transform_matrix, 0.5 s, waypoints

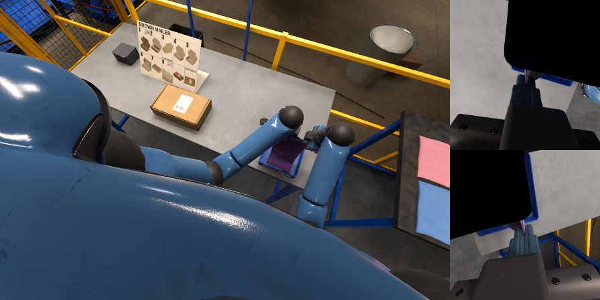R 526 -156 226, 33 12 -93, 94 0 34, 3. L 525 -59 226, 34 -12 -93, -94 0 -34, 3. Base. Camera 84 24 896, 36 17 -92, 42 -91 0
right matrix: -0.043 0.941 0.335 0.526 0.993 0.002 0.120 -0.156 0.113 0.337 -0.935 0.226; gripper: 0.003
left matrix: -0.042 -0.940 0.339 0.525 -0.993 0.003 -0.117 -0.059 0.109 -0.342 -0.933 0.226; gripper: 0.003
base: 0.000 0.000 0.000

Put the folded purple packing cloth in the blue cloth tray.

right matrix: -0.049 0.927 0.372 0.596 0.992 0.003 0.123 -0.155 0.113 0.375 -0.920 0.143; gripper: 0.004
left matrix: -0.039 -0.929 0.369 0.595 -0.993 -0.007 -0.122 -0.059 0.116 -0.371 -0.921 0.143; gripper: 0.000
